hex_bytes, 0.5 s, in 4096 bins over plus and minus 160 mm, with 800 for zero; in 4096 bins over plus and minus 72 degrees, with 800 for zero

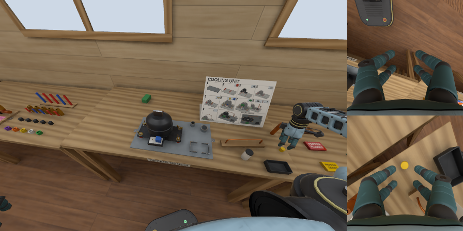R 606 555 333, 16 98 -13, -63 0 -78, 36, tips 19 -26 131, 19 26 131, -19 25 131, -19 -26 131. L -452 372 12, 0 100 0, -96 0 -29, 40, tips 18 28 131, 19 -28 131, -19 -28 131, -19 28 131. Base. Camera 624, 0 72 70, 100 0 0

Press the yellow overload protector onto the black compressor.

7947FA9D980780B802CC780087380780078A80080078F7FF8008707FF7FC7FF801800800800A3B800800800800800800800800800800800800800800800
